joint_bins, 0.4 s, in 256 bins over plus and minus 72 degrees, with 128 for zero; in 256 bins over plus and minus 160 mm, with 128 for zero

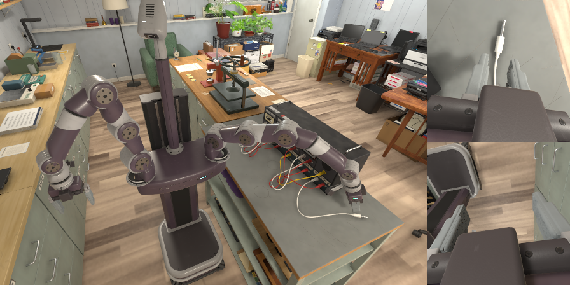R joints 70 5 -3 135 0 43 -70, 150 -435 185, 0 0 -100, 0 -100 0, 94. L joints 42 66 -5 57 -10 38 21, 523 643 74, 23 35 -91, 84 -55 0, 30. Torso joints 702. Base. Camera 831 -154 889, -73 30 -62, 39 92 0

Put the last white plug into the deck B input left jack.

128 128 128 128 128 128 128 255 129 150 124 103 132 134 120 80 128 128 128 128
